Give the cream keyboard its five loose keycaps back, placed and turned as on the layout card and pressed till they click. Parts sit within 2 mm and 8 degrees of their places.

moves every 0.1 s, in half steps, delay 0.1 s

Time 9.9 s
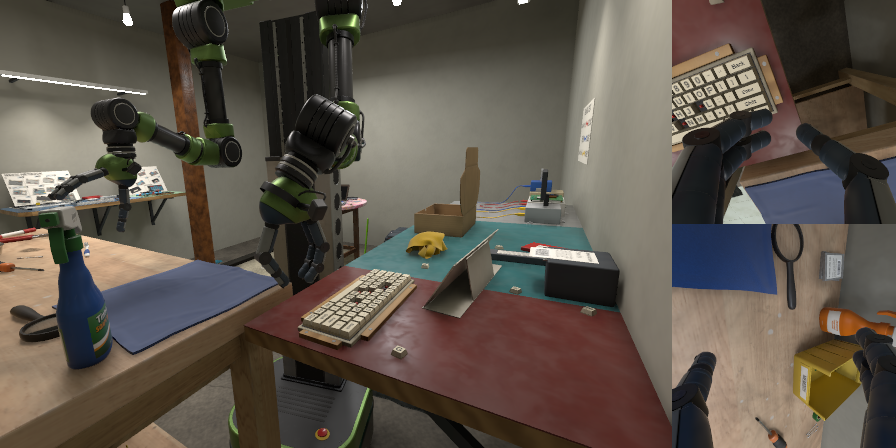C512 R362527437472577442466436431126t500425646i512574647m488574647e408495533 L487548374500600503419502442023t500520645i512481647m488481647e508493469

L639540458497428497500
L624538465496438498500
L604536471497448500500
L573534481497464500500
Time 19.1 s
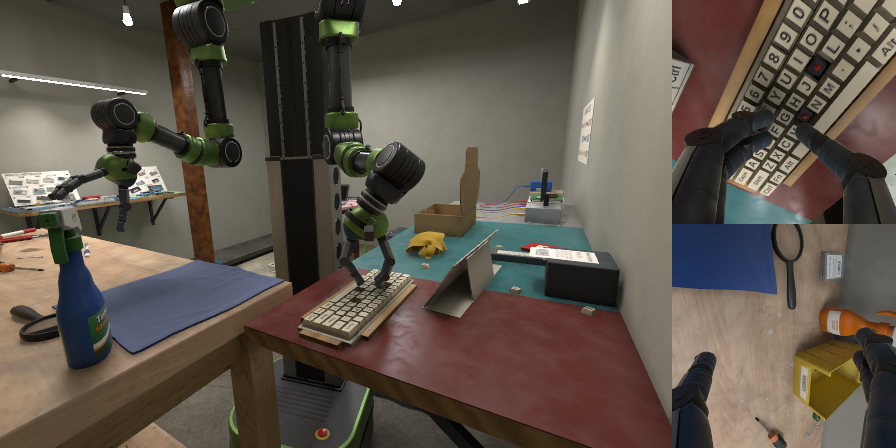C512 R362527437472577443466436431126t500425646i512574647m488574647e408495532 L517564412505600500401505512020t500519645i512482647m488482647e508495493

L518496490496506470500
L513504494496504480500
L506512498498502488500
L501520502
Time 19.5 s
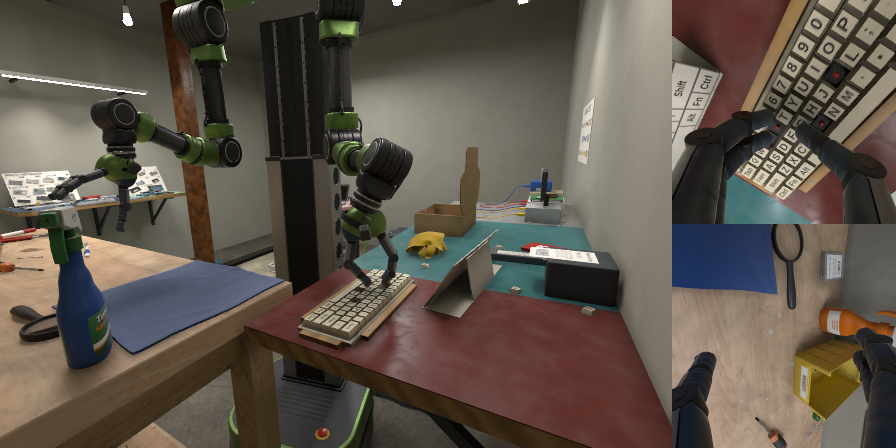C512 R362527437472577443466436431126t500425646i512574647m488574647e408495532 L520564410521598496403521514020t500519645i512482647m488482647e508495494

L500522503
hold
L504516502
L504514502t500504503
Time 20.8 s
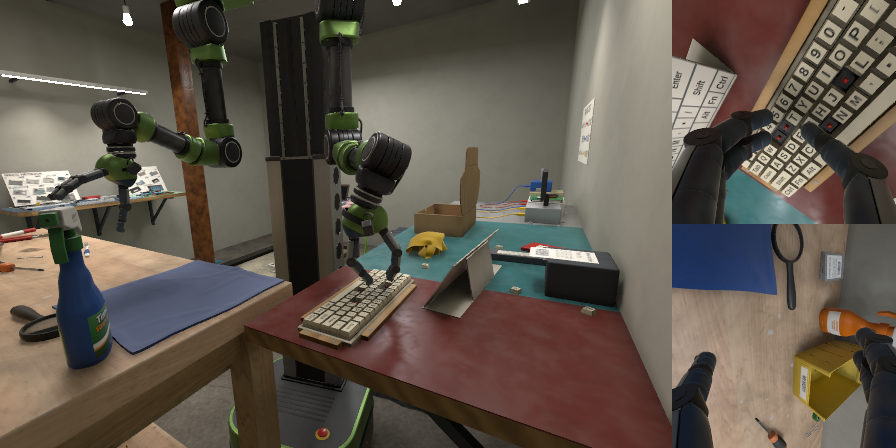C512 R363527437472577443466436431126t500425646i512574647m488574647e408495532 L523560409525597496404525510027t500526648i512481647m488481647e508495494

L586414473477438469500t500495498
L600416467473428468500
L613422461470426467500
L622430456470424467500
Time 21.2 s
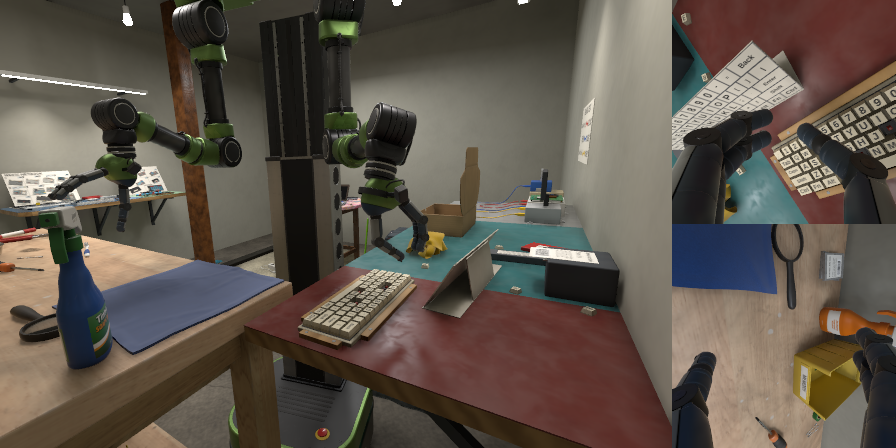C512 R362527438472577442466436431126t500425646i512574647m488574647e408495532 L538545404543590497413540471023t500521646i512481647m488481647e508495495

L632454453472424466500
L638484451473426465500
L638524451475430464500
L635552450477434462500
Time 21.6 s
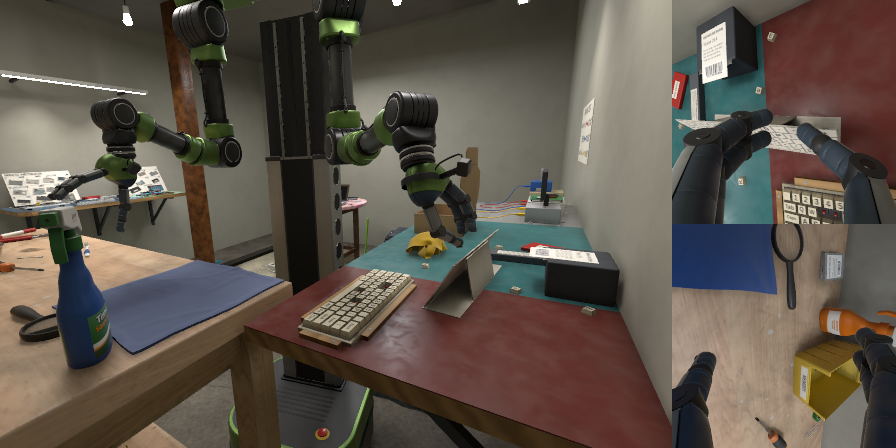C512 R362527437472577442466436431126t500425646i512574647m488574647e408495532 L561538396559580506444546431023t500521646i512481647m488481647e510495488

L634570452478438464500
L634574452476444468500
L633568457476450474500
L633560466475454479500
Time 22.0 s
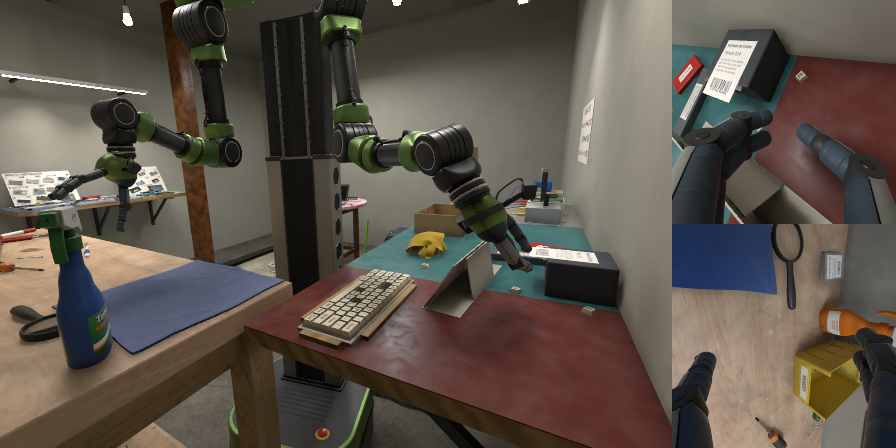C512 R362527437472577442466436431126t500425646i512574647m488574647e408495532 L584550388569569521484543411023t500521646i512481647m488481647e515494473

L620548476479460487500
L602542485482468491500
L572538493486478496500
L546534499490486498500
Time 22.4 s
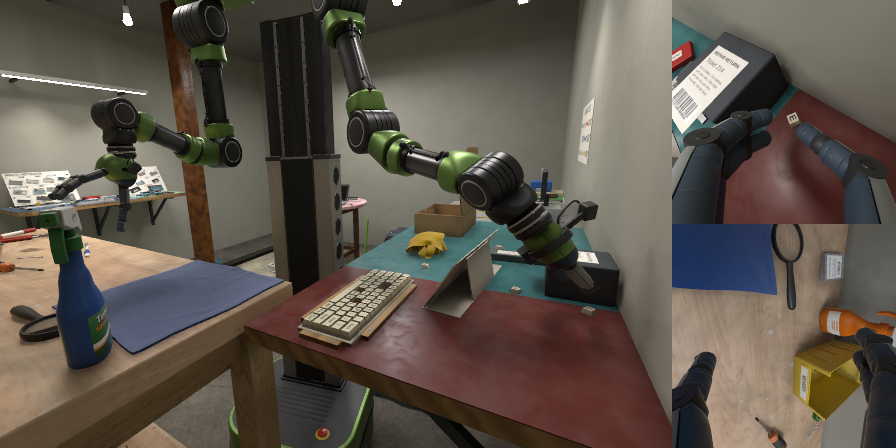C512 R363527437472577442466436431126t500425646i512574647m488574647e408495532 L605558384568567530509533406023t500521646i512481647m488481647e525488458

L521524501
hold
hold
hold
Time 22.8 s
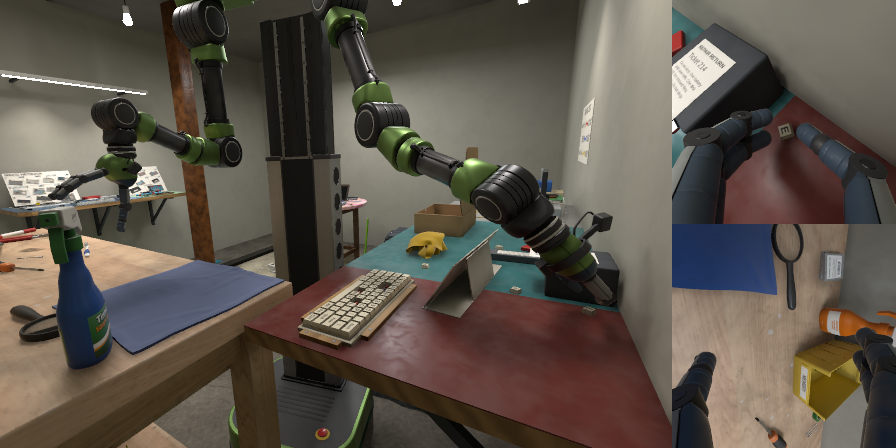C512 R362527437472577443466436431126t500425646i512574647m488574647e408495533 L609562383568567531513530405023t500521646i512481647m488481647e530485452

L504506507t500499500i500501500m500501500
L510514512t500497499i500503499m500503499
L516526516t500499500i500501500m500501500
L517532514500502500500t500499500i500501500
L512534511
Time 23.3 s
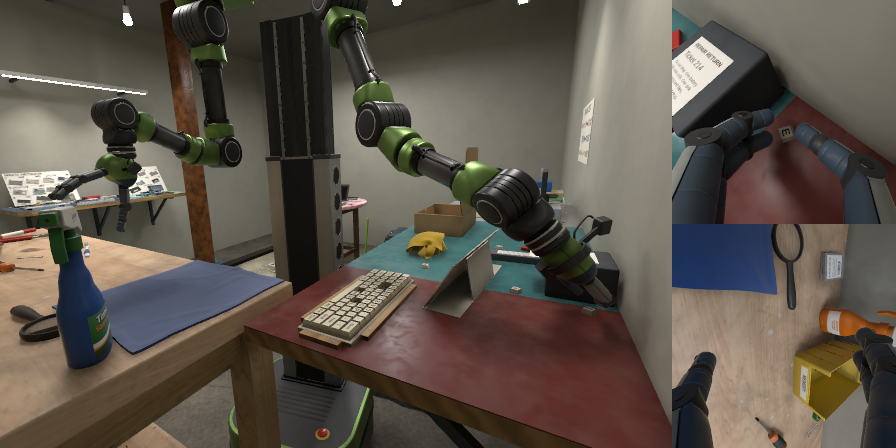C512 R362527437472577443466436431126t500425646i512574647m488574647e408495532 L610564384568567531513530405019t500519645i512483646m488483646e531485452

L505530506t500499500
L500522503
L498516504
hold
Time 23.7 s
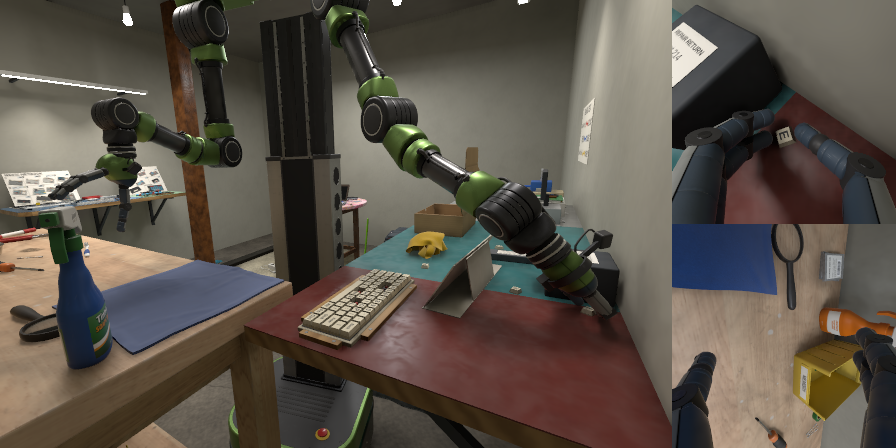C512 R363527437472577443466436431126t500425646i512574647m488574647e408495532 L612570385568567530513530405019t500518645i512483647m488482647e534482448

L498506504
Lt500502501
Lt500503501
hold
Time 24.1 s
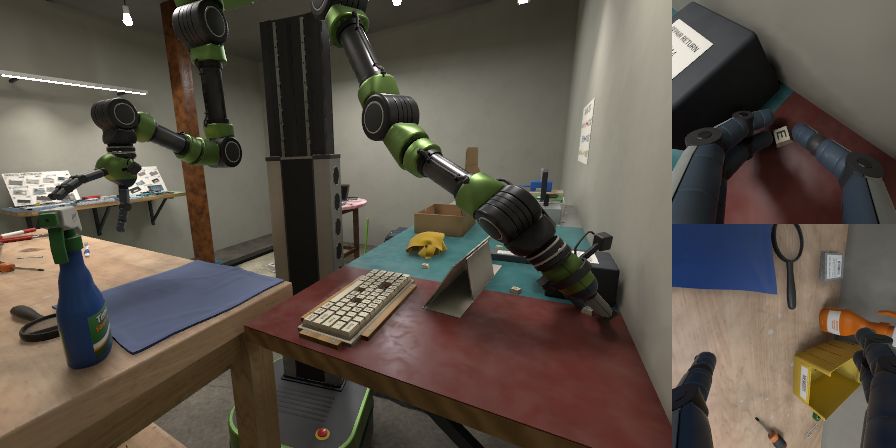C512 R362527437472577442466436431126t500425646i512574647m488574647e408495532 L612571385568567530513529405017t500517645i512483647m488482647e535482447

Lt500498501i500505500m500505500
Lt500497501m500506500
Lt500497501i500505500
Lt500496501i500506500m500506500
Lt500501500m500501499
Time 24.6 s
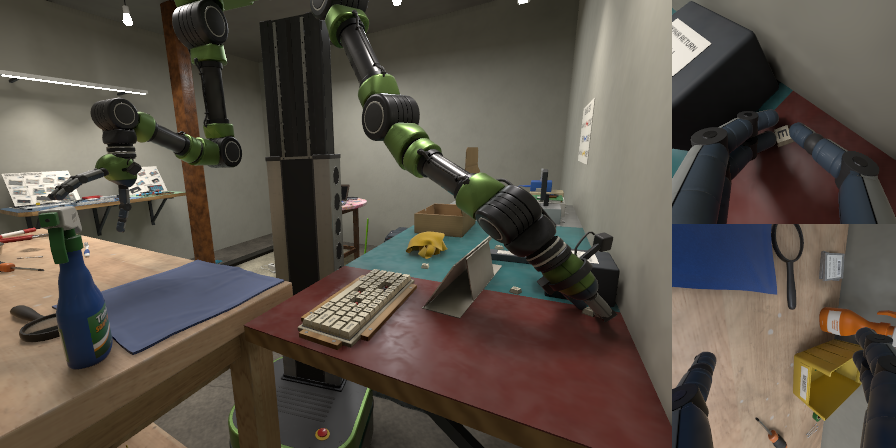C512 R362527437472577443466436431126t500425646i512574647m488574647e408495532 L612571385568567530512529405010t500513645i512487647m488486647e535482447

Li500506500m500501499
Li500506500
Lt500497499i500501499m500504499
L498502507
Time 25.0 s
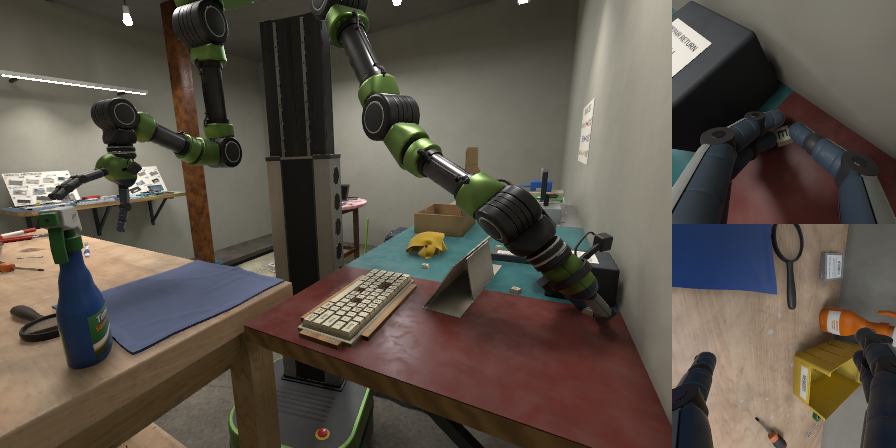C512 R362527437472577442466436431126t500425646i512574647m488574647e408495532 L612571385568567530512530405007t500513645i512493647m488486647e535482447

L498496507
L498486507
L497472505
L498462504
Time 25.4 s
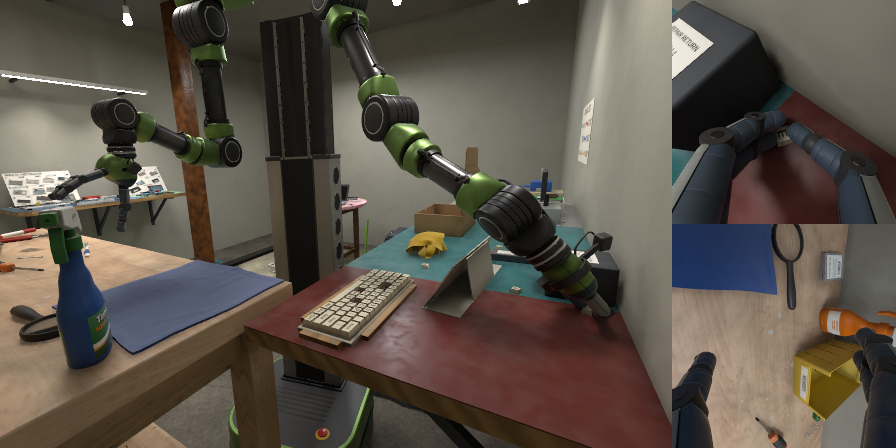C512 R362527437472577443466436431126t500425646i512574647m488574647e408495532 L612571385568567530512530405006t500512645i512493646m488487647e534482448

L497468503
hold
hold
L500498503
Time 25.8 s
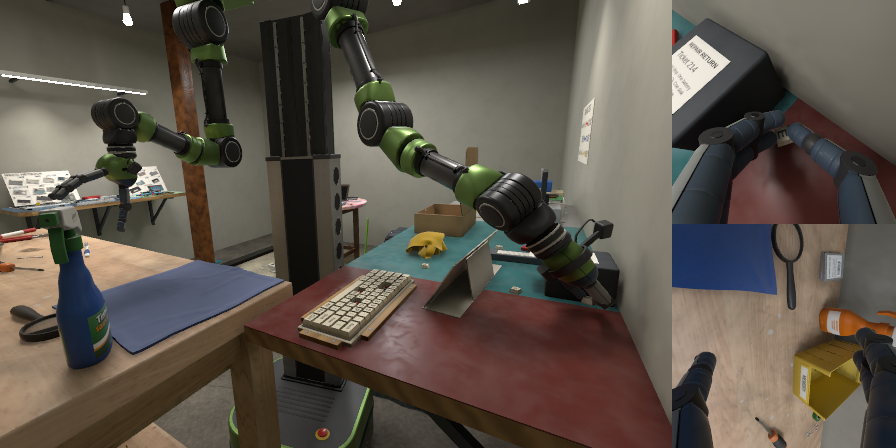C512 R362527437472577442466436431126t500425646i512574647m488574647e408495532 L612566385568567530512530405006t500512645i512492646m488487647e532485452

hold
L500494503502500499500
L493482501506504498500
L483466498512512495500
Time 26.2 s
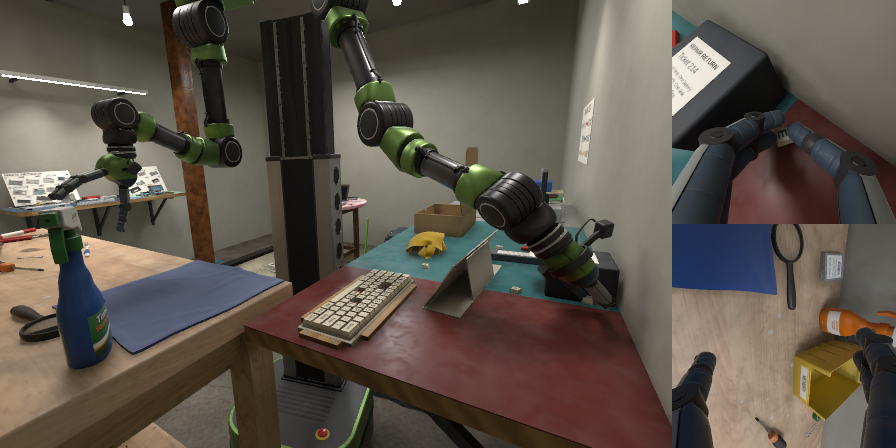C512 R363527437472577443466436431126t500425646i512574647m488574647e408495532 L612565385568567531512531406006t500512645i512492646m488487647e532485452

L469456497522526492500
L456452494534538490500
L446454495544550487500
L441456492548558486500
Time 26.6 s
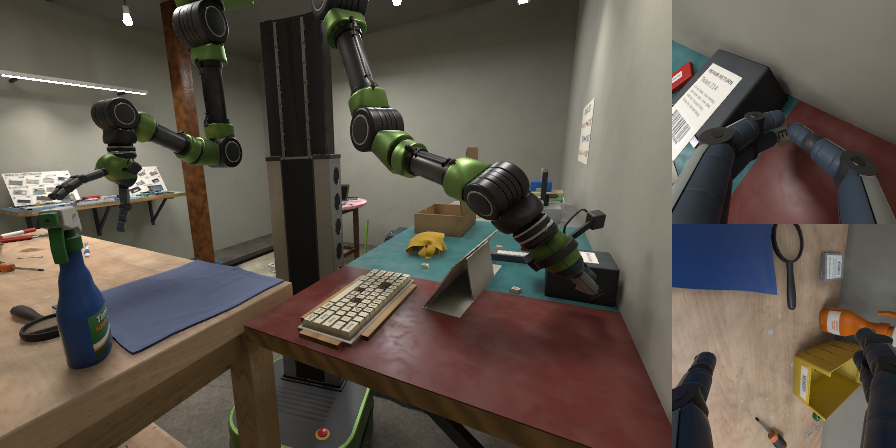C512 R362527437472577443466436431126t500425646i512574647m488574647e408495532 L607558384576559528499544410006t500512645i512492646m488487647e527487456

L441462492553562485500
L445464491554564487500
L450466490554566487500
L454468491552566488500
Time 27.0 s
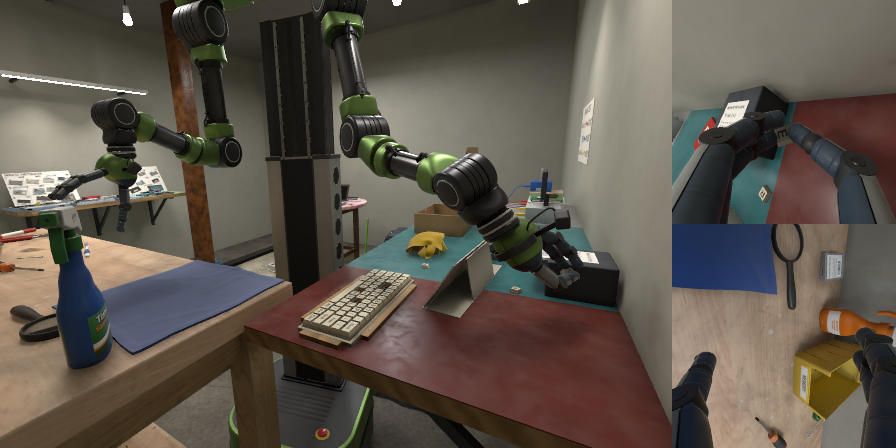C512 R362527437472577443466436431126t500425646i512574647m488574647e408495532 L597551382588546514474570433006t500512645i512492646m488487647e521491463

L458470493552566488500
L462470495552566488500
L467472498551568489500
L471472503551568489500
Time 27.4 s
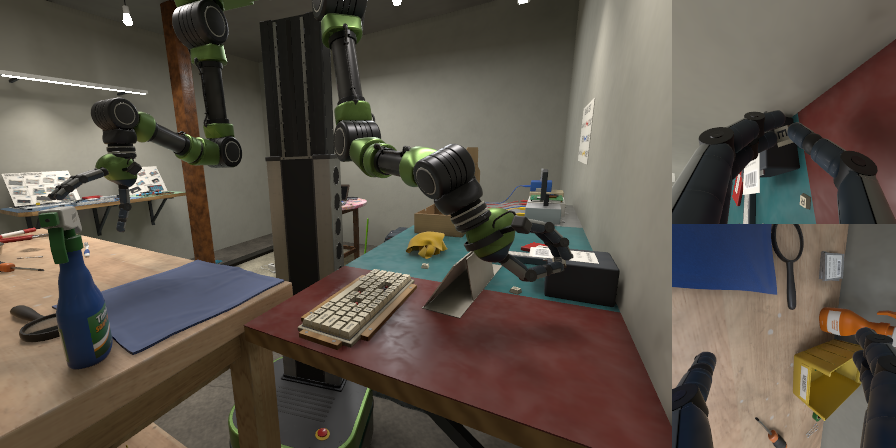C512 R362527437472577443466436431126t500425646i512574647m488574647e408495532 L590546380592539490460587472006t500512645i512492646m488487647e517493469

L477474506550568492500
L478476511550568492500
L480478514550568495500
L478478518550570495500
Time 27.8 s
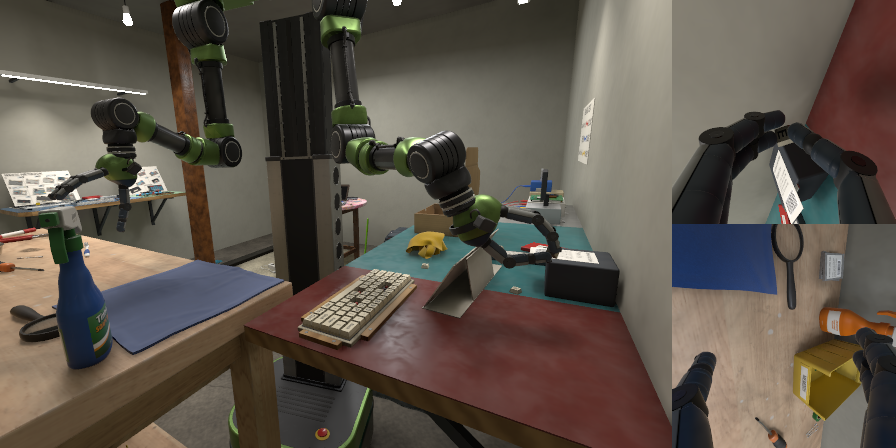C512 R362527437472577443466436431126t500425646i512574647m488574647e408495532 L586542381584541465462591516006t500512645i512492646m488487647e514494476

L477480522549570496500
L474482524549570496500
L472484529548570499500
L469484531548570499500
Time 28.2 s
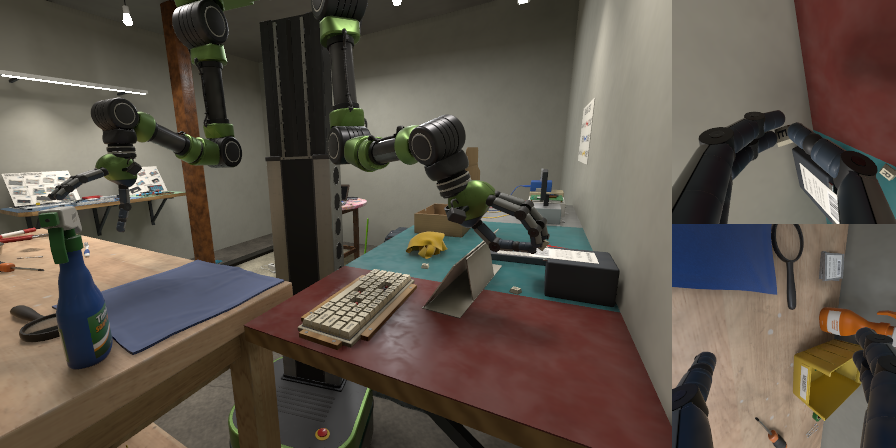C512 R362527437472577443466436431126t500425646i512574647m488574647e408495532 L581539384566552447479581554006t500512645i512492646m488487647e512495482

L466486534548570499500
L461488535547572497500
L458490534547572497500
L456492534547570497500
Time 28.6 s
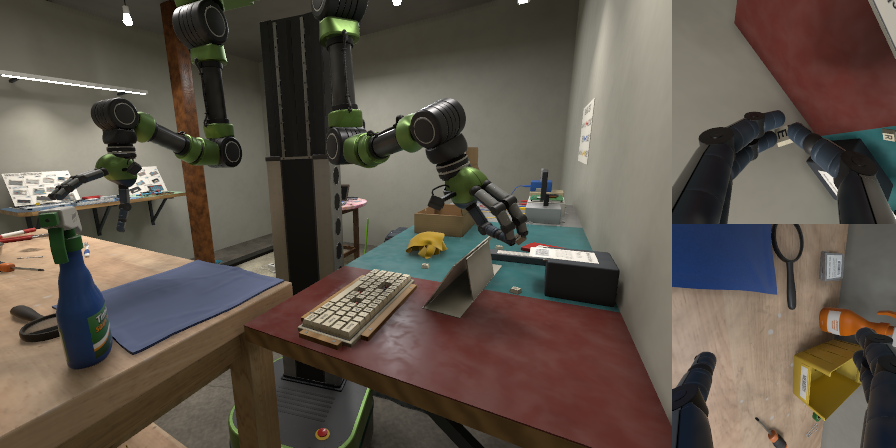C512 R362527437472577443466436431126t500425646i512574647m488574647e408495532 L575537389542568441509562578006t500512645i512492646m488487647e511495485

L453494534549570496500
L451496532549570496500
L451498532550570495500
L450500531550570495500
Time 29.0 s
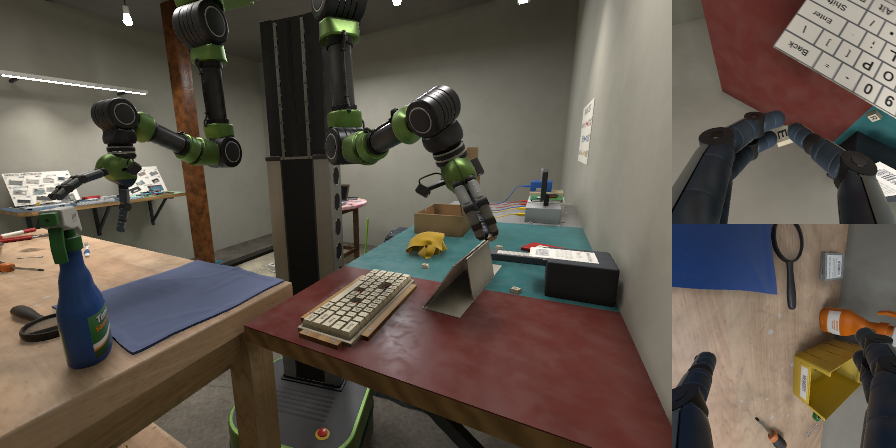C512 R362527437472577443466436431126t500425646i512574647m488574647e408495532 L566537395520584450544538581006t500512645i512492646m488487647e511495486

L450502528550570495500
L449504526549570496500
L449508526550570498500
L449512526550568498500
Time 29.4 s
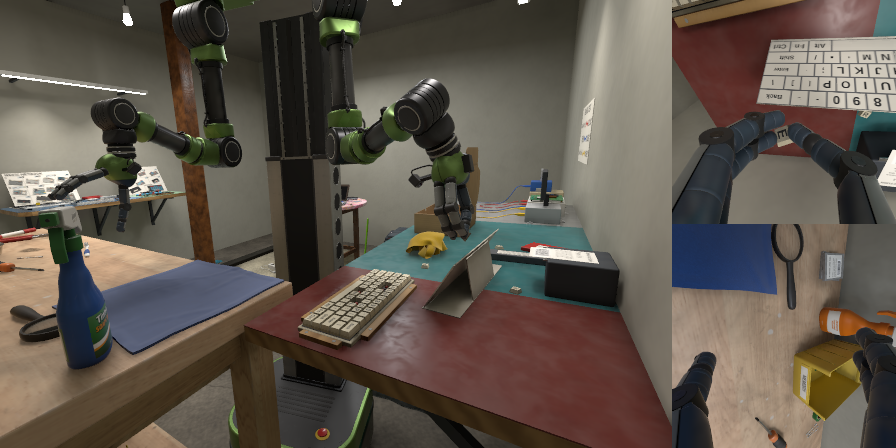C512 R362527437472577443466436431126t500425646i512574647m488574647e408495532 L557538400506596471576514563006t500512645i512492646m488487647e511495485

L448514525550568498500
L448516522551568499500
L448518522550570500500
L448522522551570502500
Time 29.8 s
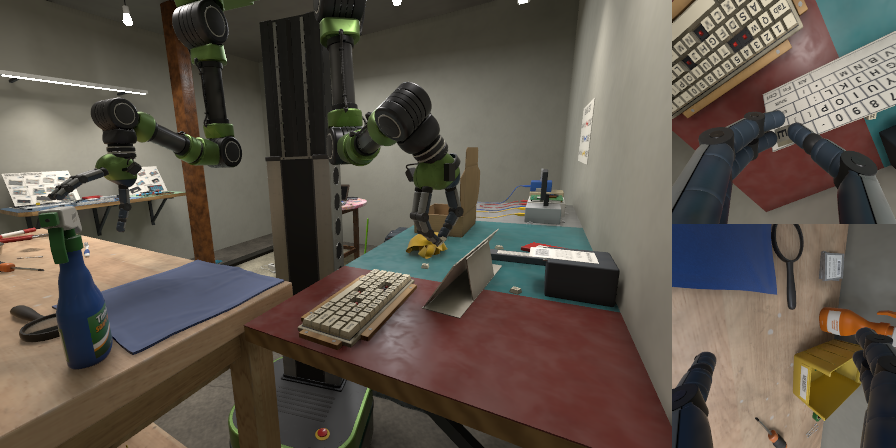C512 R362527437472577443466436431126t500425646i512574647m488574647e408495532 L549540404502600496594500534006t500512645i512492646m488487647e511495483

L449526524551570505500
L449526524551568505500
L452526524549568506500
L454528523549568506500
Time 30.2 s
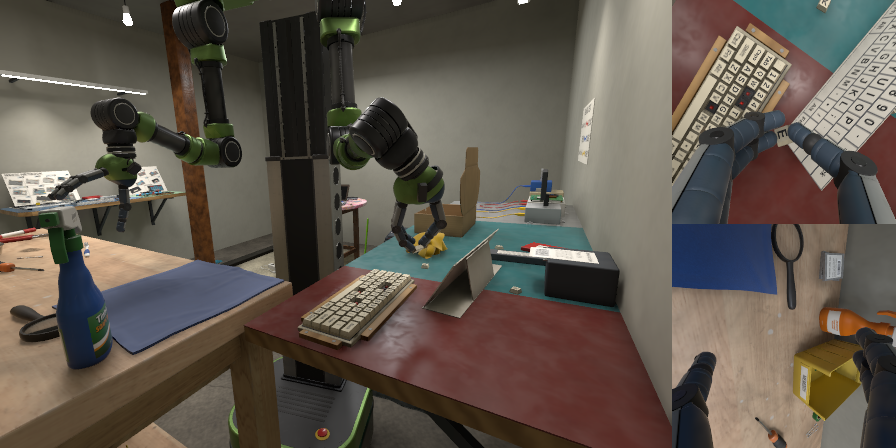C512 R362527437472577443466436431126t500425646i512574647m488574647e408495532 L539545409506595529599498487006t500512645i512492646m488487647e510495481

L457530523549568506500
L461532522551568505500
L463532521549566506500
L466534518546562506500
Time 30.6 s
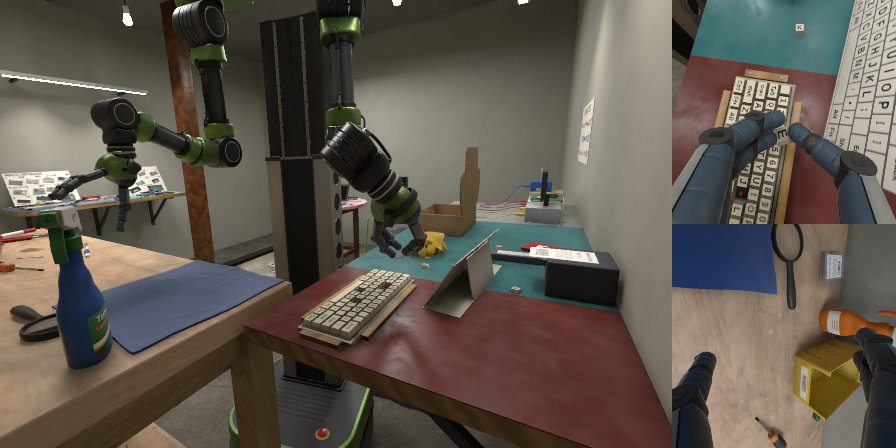C512 R362527437472577443466436431126t500425646i512574647m488574647e408495532 L532550413520583552586511449006t500512645i512492646m488487647e509495479

L472534516541554505500
L477534513535546505500
L483532511525534502500
L489530509518524503500
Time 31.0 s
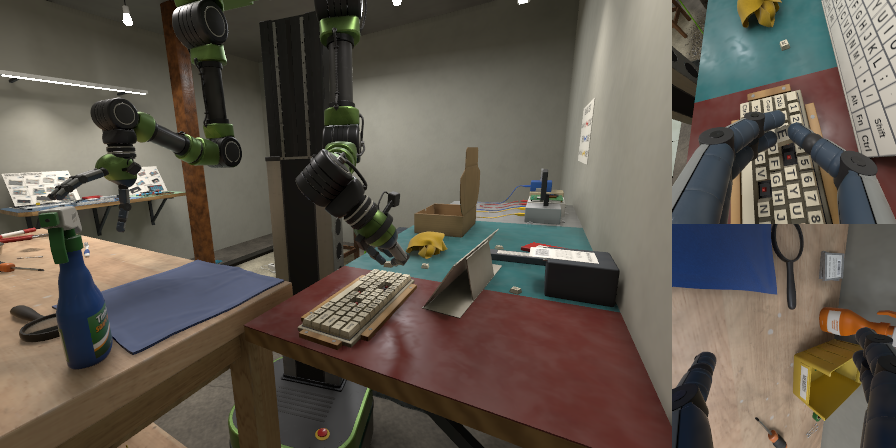C512 R362527437472577443466436431126t500425646i512574647m488574647e408495532 L528556415537570562565528430006t500512645i512492646m488487647e508495477

L494522508
L498510504504506502500
L500502503
hold
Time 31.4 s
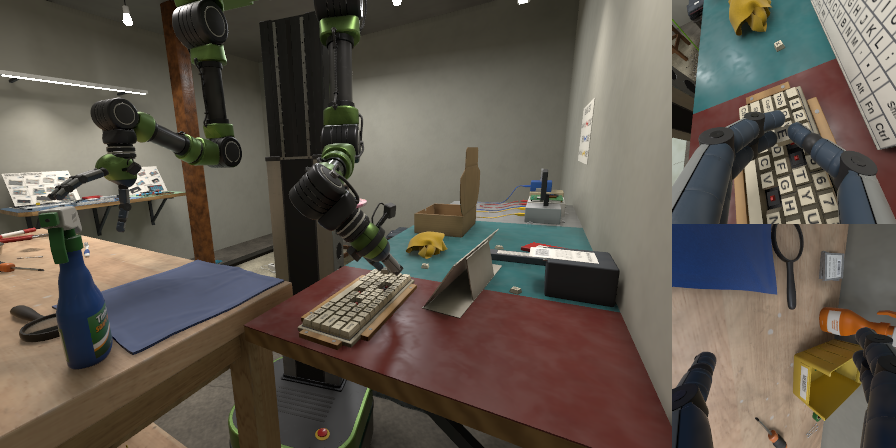C512 R362527437472577443466436431126t500425646i512574647m488574647e408495532 L527559416541566563559533426006t500512645i512492646m488487647e507494476

hold
L500512500498498501500
L502524499498498504500
L502530499
L501528502
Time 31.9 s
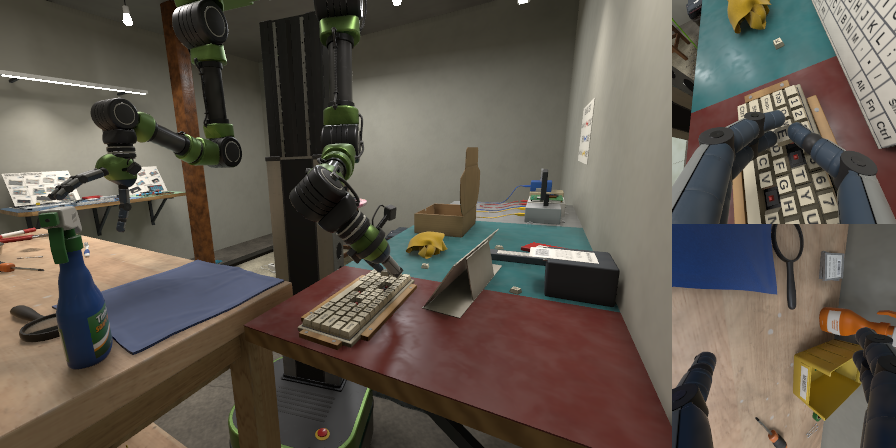C512 R362527437472577442466436431126t500425646i512574647m488574647e408495532 L527561416540566563559533427006t500512645i512492646m488487647e507494476

L501518502
L501512502
hold
L500502503t500499500
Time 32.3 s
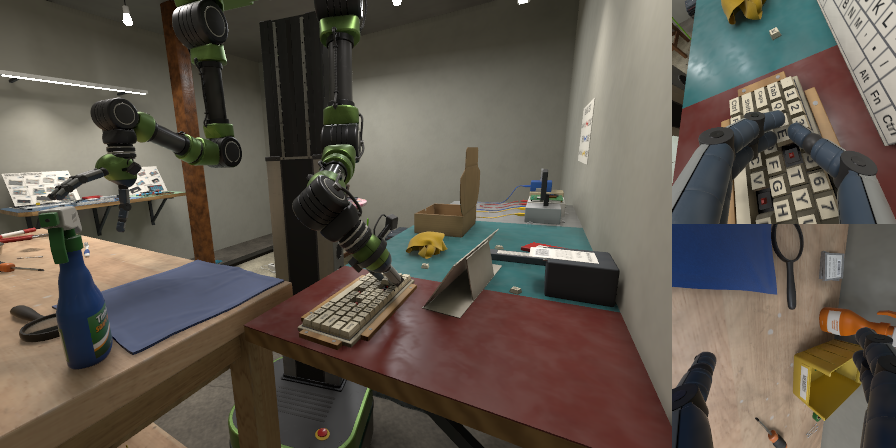C512 R362527437472577443466436431126t500425646i512574647m488574647e408495532 L527565416540567563559534427006t500512645i512492646m488487647e507494475

Lm500501500
Lt500501500i500499500m500499500
Lt500502500i500497500m500498500
Lt500504500i500496500m500496500
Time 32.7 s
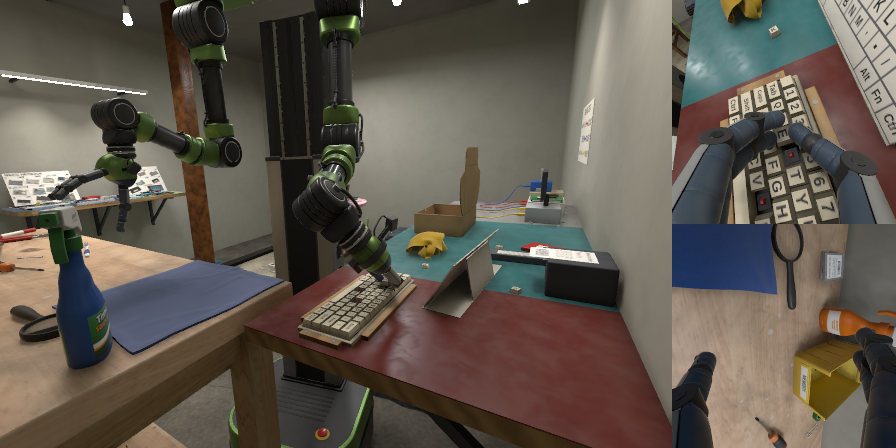C512 R362527437472577442466436431126t500425646i512574647m488574647e408495532 L527565416540567563559534427006t500513645i512492646m488486647e507494475

hold
Lm500498500
Lt500502500
Lt500505500i500495500m500498499
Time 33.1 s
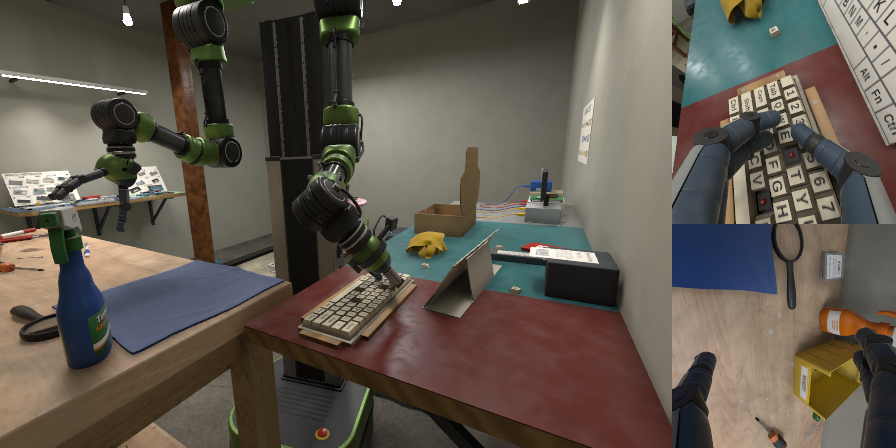C512 R362527437472577442466436431126t500425646i512574647m488574647e408495532 L527565416540567563559534427013t500515645i512488646m488483647e507494475

L501494502t500506500i500494500
L501490502t500507501m500499500
L501490502
Lt500500501
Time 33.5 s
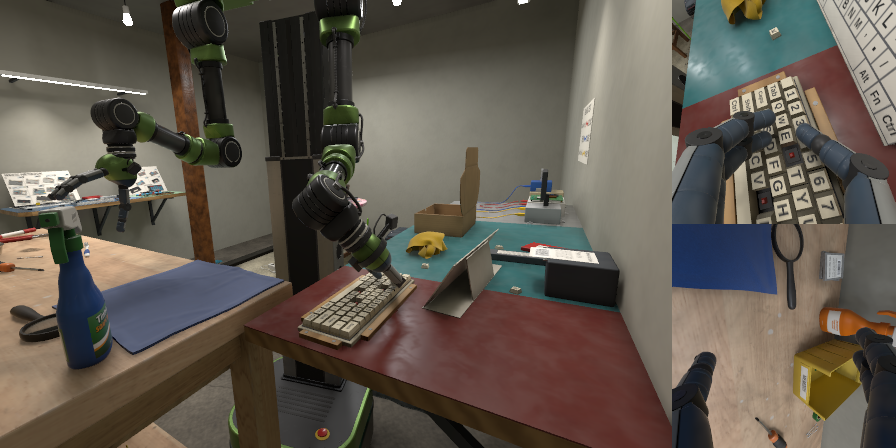C512 R362527437472577443466436431126t500425646i512574647m488574647e408495532 L527564416540567563559534427022t500521645i512483646m488481647e507494475

Lt500498500
Lt500497500
hold
L500498503497500503500
L498494507486496514500
L497492513472492529500
